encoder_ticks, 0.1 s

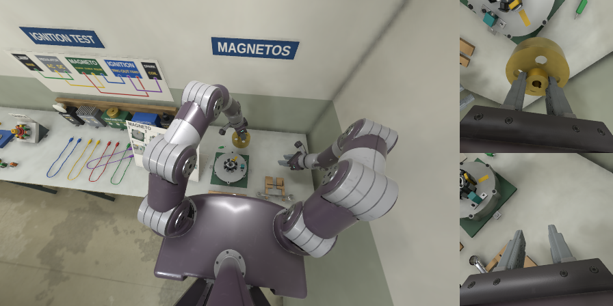R joints 30 27 58 83 85 38 19, 432 -246 932, 38 48 -79, 77 -64 -2, 40. L joints -17 39 27 77 23 29 -63, 528 -4 998, 12 -24 -96, 87 49 -1, 35. Torso joints 829. Base. Camera 22 1 1688, 49 6 -87, 11 -99 -1
2390,2357,2712,2997,3015,2478,2261,40,1849,2489,2353,2920,2315,2374,1331,35,829,0,0,2048

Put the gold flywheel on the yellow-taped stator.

2390,2370,2705,2988,3009,2479,2269,40,1846,2496,2346,2912,2302,2379,1347,0,830,-40,22,2048
